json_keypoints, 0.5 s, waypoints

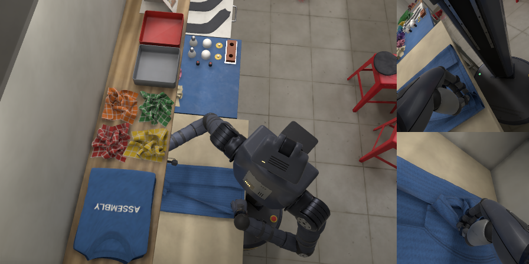R 354 -421 42, 0 0 -100, 93 37 0, 0, tips 15 49 120, 21 54 125, 4 54 124, -13 50 122, -28 52 109. L 154 11 36, 7 6 -100, 78 61 9, 0, tips 17 -44 122, 21 -59 125, 3 -56 125, -12 -51 122, -27 -54 109. Base. Camera 541 49 1784, -29 -27 -92, -70 72 1
{"right": {"points": [353.8, -421.4, 161.7, 344.7, -425.1, 41.7, 363.3, -417.7, 41.7], "thumb": [14.6, 48.6, 120.2], "index": [21.0, 54.5, 125.0], "middle": [4.5, 54.3, 124.1], "ring": [-12.7, 50.1, 121.9], "little": [-27.6, 51.9, 109.0]}, "left": {"points": [145.6, 4.7, 155.2, 161.8, 17.5, 36.6, 146.1, 5.2, 34.8], "thumb": [16.7, -43.5, 122.1], "index": [20.8, -58.7, 125.5], "middle": [3.4, -56.1, 125.0], "ring": [-12.3, -51.1, 121.9], "little": [-27.2, -53.5, 108.9]}, "base": [0.0, 0.0, 0.000]}

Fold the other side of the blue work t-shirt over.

{"right": {"points": [343.0, -432.0, 156.3, 333.9, -435.4, 36.3, 352.6, -428.5, 36.3], "thumb": [17.1, 57.1, 116.4], "index": [20.1, 43.8, 120.8], "middle": [3.9, 51.9, 122.6], "ring": [-12.7, 50.4, 121.9], "little": [-27.5, 52.4, 109.0]}, "left": {"points": [141.9, 2.0, 152.2, 158.2, 14.9, 33.6, 142.2, 2.3, 31.8], "thumb": [16.9, -57.5, 116.0], "index": [20.3, -46.3, 120.8], "middle": [4.3, -50.9, 122.9], "ring": [-12.3, -50.9, 121.9]}, "base": [0.1, 0.0, 0.000]}
